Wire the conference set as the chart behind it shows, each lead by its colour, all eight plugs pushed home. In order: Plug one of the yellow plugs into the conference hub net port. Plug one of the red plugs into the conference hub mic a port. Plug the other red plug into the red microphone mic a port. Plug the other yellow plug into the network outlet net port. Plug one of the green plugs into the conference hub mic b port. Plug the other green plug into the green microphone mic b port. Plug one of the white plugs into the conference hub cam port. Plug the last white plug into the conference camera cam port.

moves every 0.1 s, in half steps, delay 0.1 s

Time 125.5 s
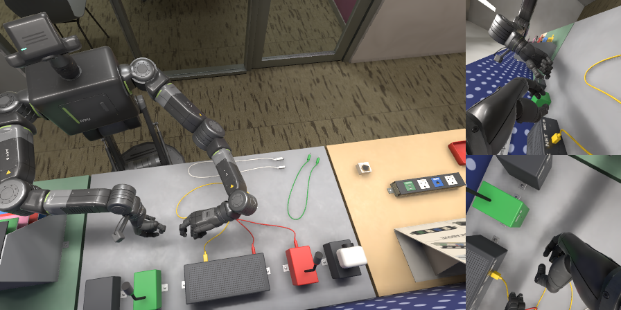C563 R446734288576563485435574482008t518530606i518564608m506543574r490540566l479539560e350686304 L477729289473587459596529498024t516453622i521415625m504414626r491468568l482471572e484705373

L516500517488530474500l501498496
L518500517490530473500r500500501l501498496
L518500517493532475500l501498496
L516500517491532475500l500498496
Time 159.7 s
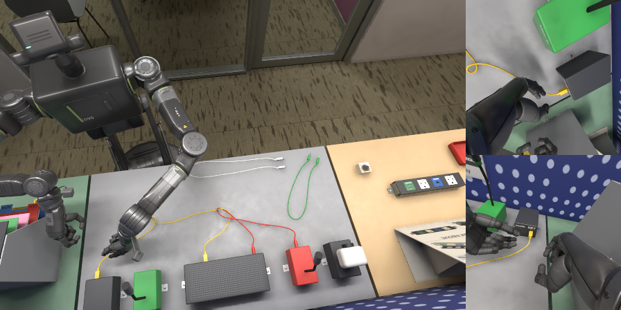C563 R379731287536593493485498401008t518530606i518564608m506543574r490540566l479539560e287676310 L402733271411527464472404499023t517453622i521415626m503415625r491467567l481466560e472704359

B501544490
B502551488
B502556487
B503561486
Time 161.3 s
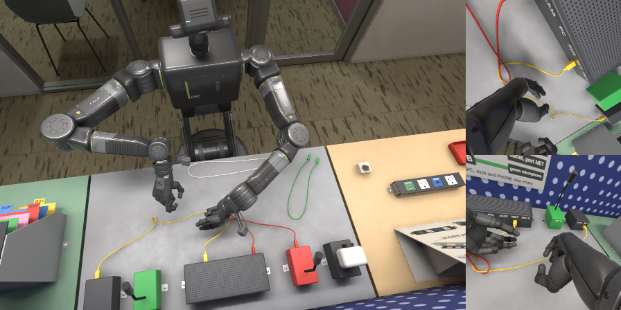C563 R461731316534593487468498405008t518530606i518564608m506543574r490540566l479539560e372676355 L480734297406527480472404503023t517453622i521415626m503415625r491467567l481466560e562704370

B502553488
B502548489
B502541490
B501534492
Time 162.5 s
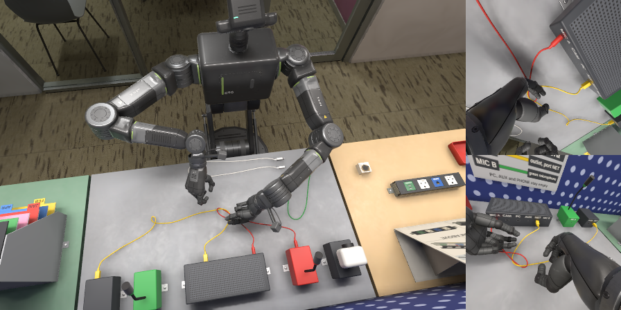C563 R486731322533593485463498407008t518530606i518564608m506543574r490540566l479539560e402676367 L504734302405527485472404505023t517453622i521415626m503415625r491467567l481466560e593704371

hold
R525500513500492500500t500499500i500501500
R550502524500482500500 L505496503
R577506537500472500500 L520494508496504493500
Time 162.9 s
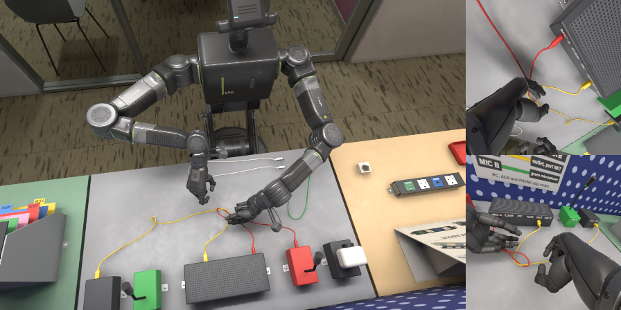C563 R489731324534593486466498406009t518530606i518564608m506543574r490540566l479539560e403676366 L504733302405527485472404505023t517453622i521415626m503415625r491467567l481466560e593704371

R593506544500466500500 L542488514492506483500
R602506548502464498500 L563482519488510474500
R603506550502462498500e563500462 L578478522486512470500
R603508550502462498500 L585478525485516466500
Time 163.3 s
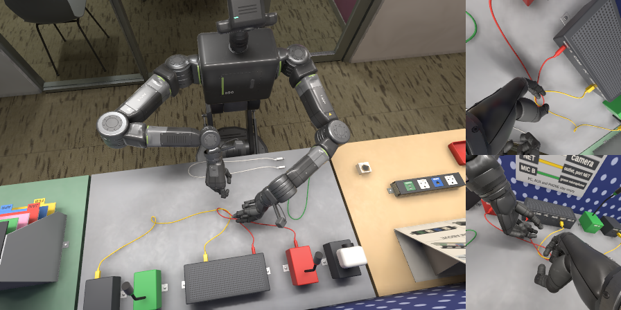C563 R507733332537593495488499401010t518529606i518565608m506543574r490540566l479539560e412677359 L513732305408538488461409512023t517453622i521415626m503415625r491467567l481466560e598701372

R600508548500462500500 L585480525485516466500
R602508548500464498500 L583478525486514464500
R602506548500464498500 L583478525486514464500
R602506548502464498500 L581478526484514464500
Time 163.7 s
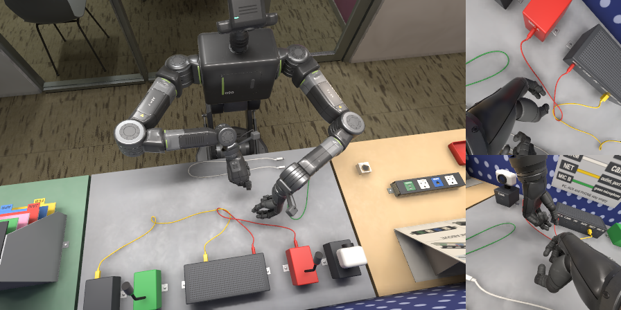C563 R527735342537593504513499401010t518529606i518565608m506543574r490540566l479539560e426678352 L530729309418557492443422525023t517453622i521415626m503415625r491467567l481466560e608693376

R600508548502462500500e581502479 L581478526485514466500
R600508548502462498500e585502484 L581478526485514466500
R600508548500462498500 L581478526487516466500
R600506548500464498500 L579480526486516464500
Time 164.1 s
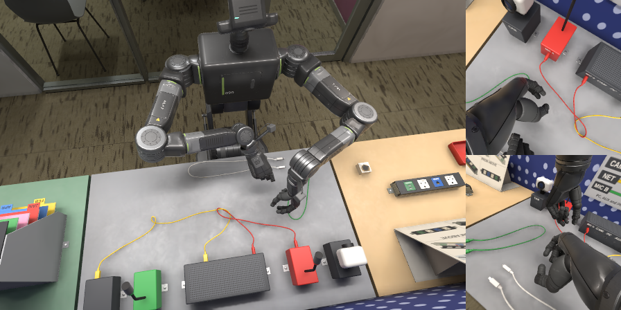C563 R547737351535592515538500407010t518529606i518565608m506543574r490540566l479539560e443679348 L547725314432573492430440539023t517453622i521415626m503415625r491467567l481466560e617687381

R600506548502464498500 L580480528486514464500
R601508550502462498500 L580480528484514464500
R600508548502462498500 L579480526485514466500
R600508548500464498500 L577480527485514466500
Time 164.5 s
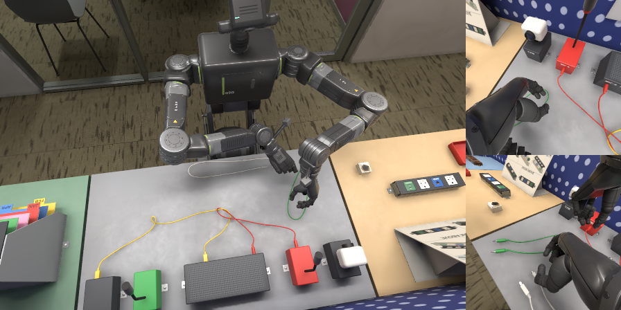C563 R567739361531592524560501420010t518529606i518565608m506543574r490540566l479539560e460680347 L564723319451586490423462551023t517453622i521415626m503415625r491467567l481466560e625682388

R600508546500464498500e587520514 L577482527485514466500
R594520546500466498500e580558520 L577482527486514464500
R584534539502470498500e567590525 L575482527487514466500
R551550526502480498500e540606524 L564484523487512470500
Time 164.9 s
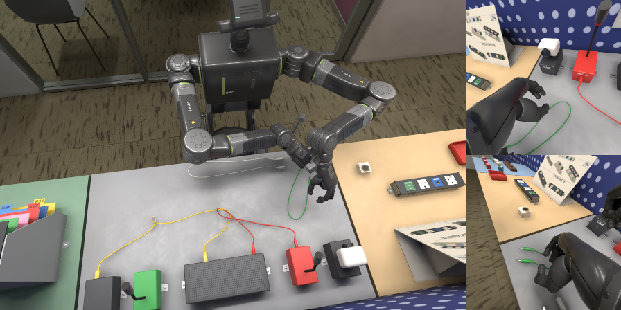C563 R586742370524592531578501437010t518529606i518565608m506543574r490540566l479539560e477685349 L581720324471594484422486561023t517453622i521415626m503415625r491467567l481466560e633679398

R521556510e513600522 L551486520489510476500
R500540500e499566513 L527492511
Re497530507 L507494505
hold
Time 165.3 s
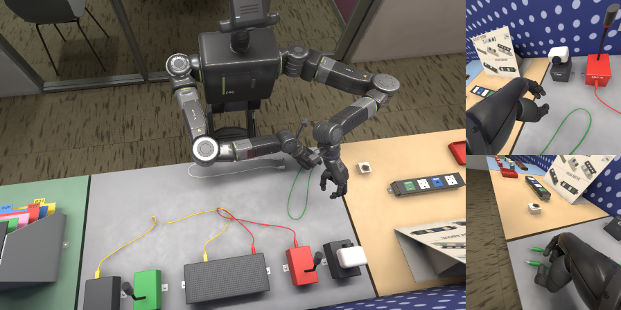C563 R591751373523592533582500442010t518529606i518565608m506543574r490540566l479539560e482702353 L590718327482596480425500566023t517453622i521415626m503415625r491467567l481466560e638678406

hold
hold
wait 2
R495498503 L494498501
hold
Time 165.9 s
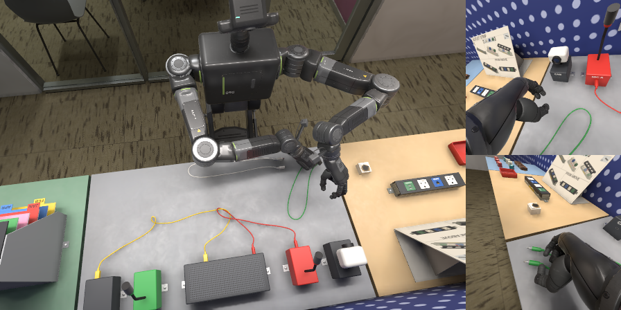C563 R591751373523592533581500442010t518529606i518565608m506543574r490540566l479539560e482703354 L590718327482596480425500566023t517453622i521415626m503415625r491467567l481466560e638678406

hold
R498498500
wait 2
R510512516e513524512
R521524530500500498500e521546524
